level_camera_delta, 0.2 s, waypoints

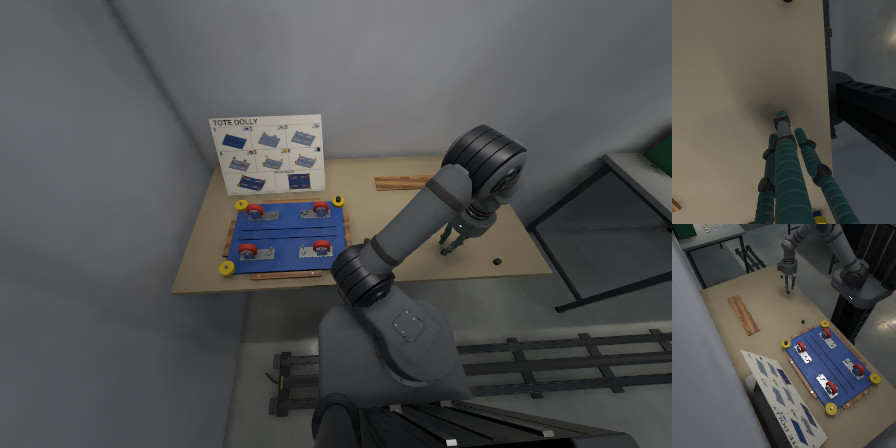R 386 682 371, 0 100 0, 55 0 -84, 34. Base. Camera 735, 0 83 56, 100 0 0

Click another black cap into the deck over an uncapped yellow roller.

R502508501500500500500 B500500500
